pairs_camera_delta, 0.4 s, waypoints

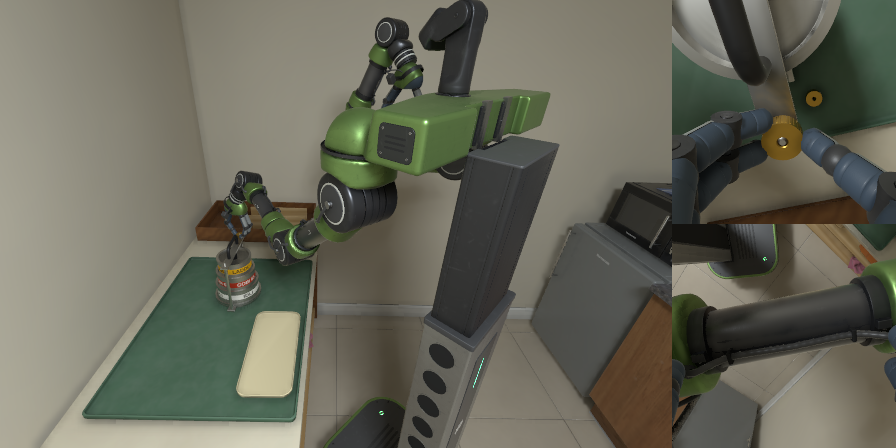R 202 -316 979, -3 88 47, -71 -35 61, 126, tips 0 -75 146, 12 74 147, -12 74 147. L -380 36 1277, -2 88 47, -94 -18 30, 18, tips 0 19 145, 12 -16 146, -12 -17 146. Base. Camera 1697, 3 -88 -48

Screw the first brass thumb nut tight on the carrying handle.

R: position x=+1 y=+0 z=+0 rotation rx=+0.1 ry=+0.0 rz=+0.0 | L: position x=+0 y=+0 z=+0 rotation rx=-0.1 ry=+18.6 rz=+10.7 grip=-14 thumb thumb_x=+0 thumb_y=-9 thumb_z=-3 index index_x=+0 index_y=+5 index_z=-2 middle middle_x=+0 middle_y=+4 middle_z=-1 | base forward=+0 left=+0 turn_left=+0.0
